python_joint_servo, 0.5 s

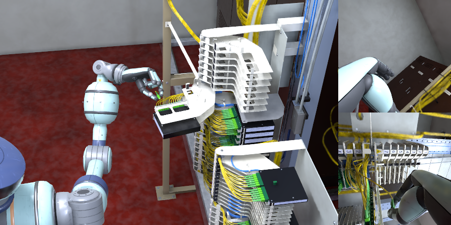R joints 64 7 6 73 -111 -105 -10, 472 -492 1115, -84 -40 -37, 18 -84 51, 0, tips 15 37 124, 16 57 124, 7 44 64, -10 43 57. L joints 41 35 -10 131 -127 49 -83, 513 113 1167, 21 -98 5, -96 -22 -20, 96, tips 15 12 123, 21 -106 124, 4 -106 125, -13 -107 122. Torso joints 274. Camera -992 -296 2306, 75 -12 -65, -15 -99 1
right.servo_j([1.118, 0.118, 0.113, 1.277, -1.934, -1.824, -0.172])
right.gripper.move(0.000)
right.move_thumb(0.015, 0.037, 0.124)
right.move_index(0.016, 0.057, 0.124)
right.move_middle(0.007, 0.044, 0.064)
right.move_ring(-0.010, 0.043, 0.057)
left.servo_j([0.709, 0.618, -0.177, 2.287, -2.215, 0.859, -1.454])
left.gripper.move(0.096)
left.move_thumb(0.015, 0.012, 0.123)
left.move_index(0.021, -0.106, 0.124)
left.move_middle(0.004, -0.106, 0.125)
left.move_ring(-0.013, -0.107, 0.122)
torso.move(0.274)

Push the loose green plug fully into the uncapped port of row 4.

right.servo_j([0.995, 0.167, -0.030, 1.283, -2.042, -1.807, 0.051])
right.move_thumb(0.016, 0.042, 0.122)
right.move_index(0.017, 0.051, 0.123)
right.move_middle(0.007, 0.044, 0.065)
